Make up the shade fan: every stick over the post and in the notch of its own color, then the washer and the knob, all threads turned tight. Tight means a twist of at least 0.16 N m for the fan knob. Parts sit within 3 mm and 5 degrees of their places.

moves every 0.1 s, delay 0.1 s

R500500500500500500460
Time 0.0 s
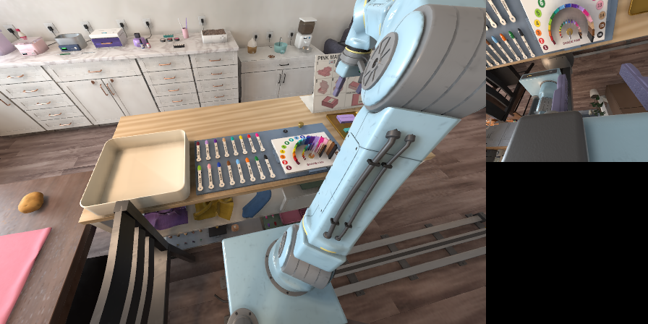C552 R576573379500600500598500520072e550521301

R494503500500500500460
R485508501500500500460
R473514501500500500460
R463519501
R455522502
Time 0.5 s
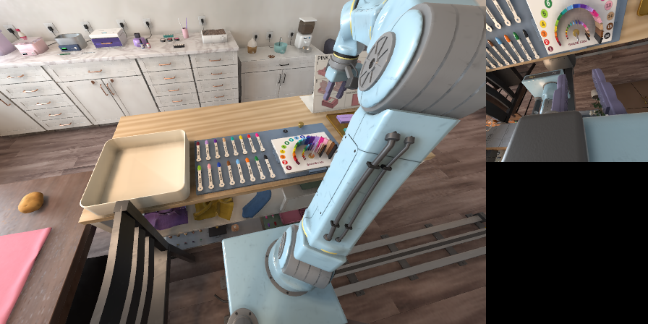C552 R567577379500600500598500520028e548521300

R453524502
R453525502
R452525502
R453524502
R453524502
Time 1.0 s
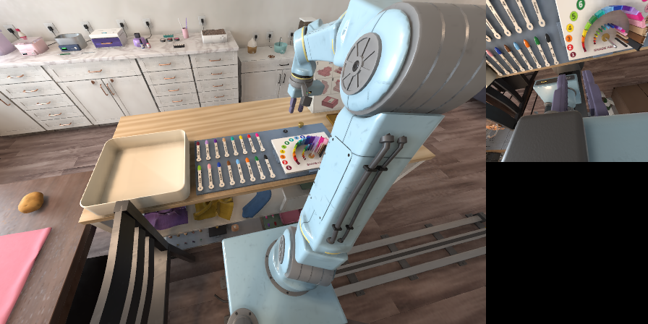C552 R541591380500600500598500520022e542520300

R453524502
R452525502
R452525502
R454524502500499500500
R454524503
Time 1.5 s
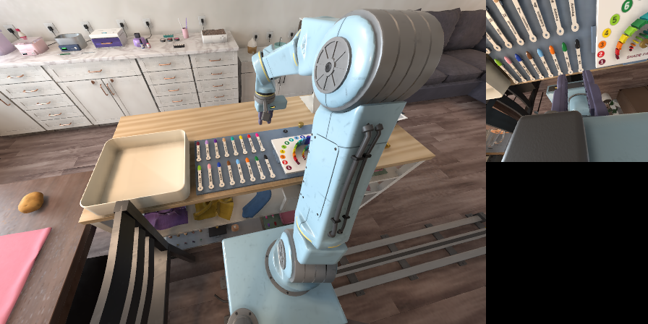C552 R515604381500600500598500520022e537523307

R454524503
R452525502
R453525502
R454525502
R453525502
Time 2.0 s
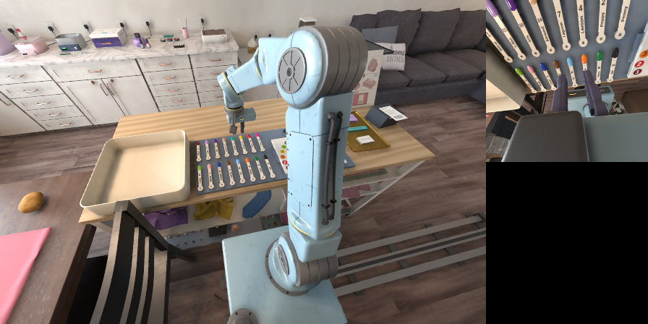C552 R490618383500600500598500521022e527528319

R453525502
R453525502
R453525502
R454525502
R456525502
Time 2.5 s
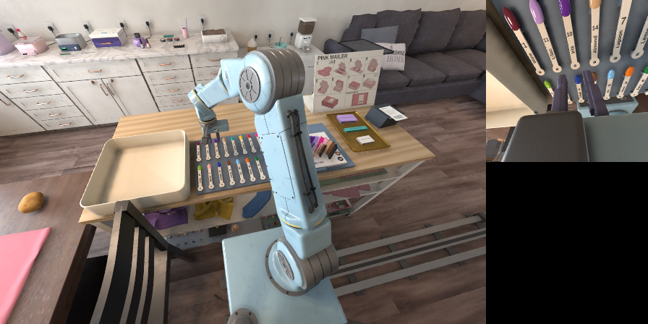C552 R464632384500600500598500521022e512538330

R458525502
R465521502e478523514
R477515501e486516510
R488508501
R495503500
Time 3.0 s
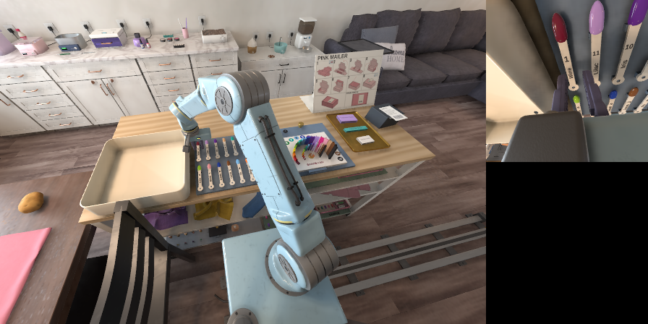C552 R446643384500600500598500521022e499550337

hold
hold
R500501501
R499506503
R499510506
R500511504
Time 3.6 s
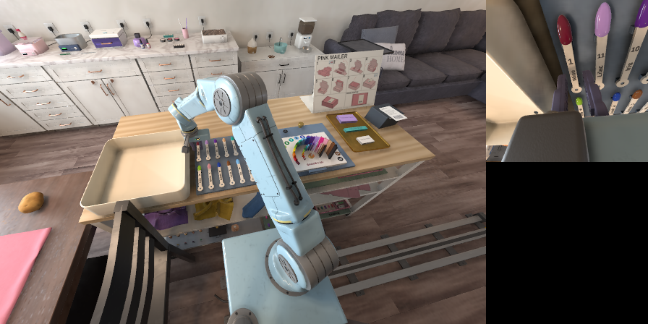C552 R445644385500600500598500521022e497552338

R501509502
R501506501
R501504501500500500478
hold
hold
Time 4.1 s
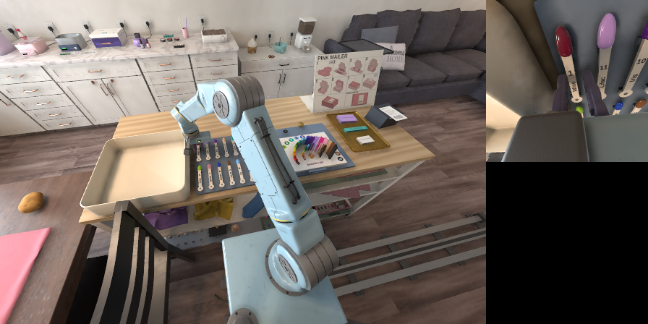C552 R445648387500600500598500521021e497554339

hold
hold
hold
R501498499
R503491499500499500500
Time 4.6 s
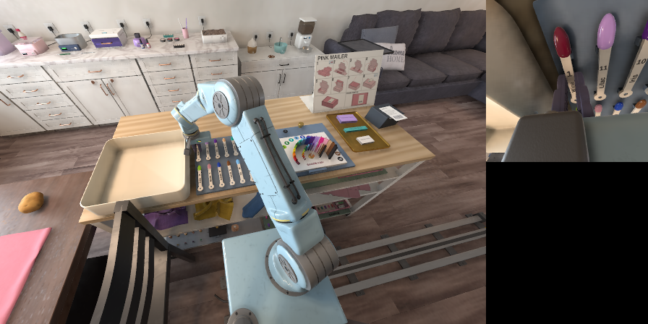C552 R445648387500600500598500521010e497554340

R507482499500497500500
R521476498499490500500
R536475496499483500500
R547477495500479500500
R552481494500477500500
